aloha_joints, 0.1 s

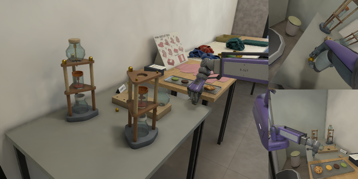R joints 52 78 40 33 -95 -119, 398 -292 49, 0 0 -100, 42 91 0, 12, tips 15 33 121, 24 60 122, 6 61 123, -8 28 67, -16 31 58. Torso joints 602. Base. Camera 355 849 587, 32 -86 -40, -93 -36 2
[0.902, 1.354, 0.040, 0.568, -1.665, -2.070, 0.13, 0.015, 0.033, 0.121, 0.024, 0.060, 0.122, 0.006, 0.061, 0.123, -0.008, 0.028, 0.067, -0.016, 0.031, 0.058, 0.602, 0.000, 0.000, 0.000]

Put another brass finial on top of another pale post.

[0.858, 1.417, 0.035, 0.620, -1.604, -1.882, 0.00, 0.015, 0.043, 0.118, 0.023, 0.057, 0.121, 0.006, 0.055, 0.121, -0.008, 0.028, 0.064, -0.016, 0.031, 0.058, 0.602, 0.000, 0.000, 0.000]
